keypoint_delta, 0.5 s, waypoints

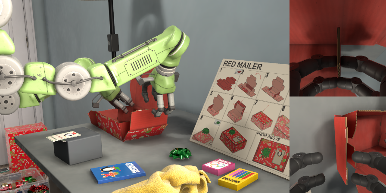R 18 281 1262, -24 85 48, -38 -53 76, 40, tips 18 -28 131, 18 28 131, -18 27 130, -18 -27 131. L -82 352 1571, 61 73 31, -45 0 90, 0, tips 19 9 129, 18 -6 130, -18 -6 130, -18 6 130. Base. Camera 1169, -1 19 98, 100 5 0

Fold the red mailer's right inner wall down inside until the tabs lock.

R522561458484487532486465527t500500500i500501500m500500500r500500500 L501510500500501499499502499t500488493i500518487m500520486r500480486 B500500500
